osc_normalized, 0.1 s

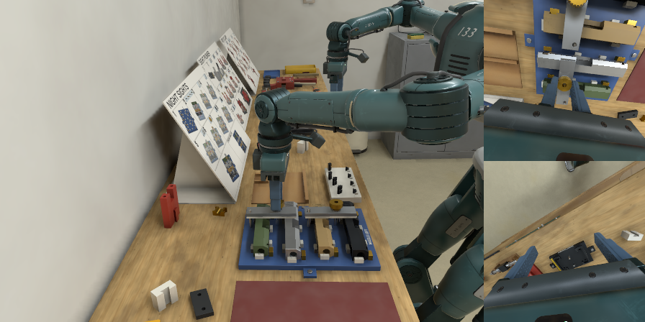R 390 -330 123, 0 0 -100, 15 99 0, 110. L 506 300 71, 0 0 -100, -3 100 0, 25. Base. Camera 387 1065 510, 22 -89 -41, -98 -21 -6

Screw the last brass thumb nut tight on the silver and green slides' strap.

[0.000, 0.000, 0.000, 0.000, 0.000, 0.000, -1.00, 0.000, 0.000, 0.000, 0.000, 0.000, 0.000, 1.00, 0.000, 0.000, 0.000]
